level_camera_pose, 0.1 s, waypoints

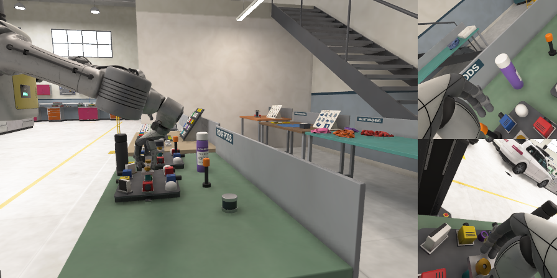R -235 244 977, 0 100 0, -88 0 47, 34, tips 15 26 134, 26 76 135, 7 76 135, -11 44 71. L -270 91 1389, 0 100 0, -100 -1 5, 45, tips 14 -20 134, 26 -81 136, 7 -82 136, -11 -43 71. Base. Camera 349, 0 15 99, 100 1 0
R441561494500600500412500547034t500500500i500500500m500500500r500500500 L433523597500600500400499505045t500500500i500500500m500500500r500500500 B500500500

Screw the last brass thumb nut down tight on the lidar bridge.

R441561494500600500412500548015t501510500i500490500m500490500 L433523597499600500400500505045t500502500i500499500m500500499r500499499
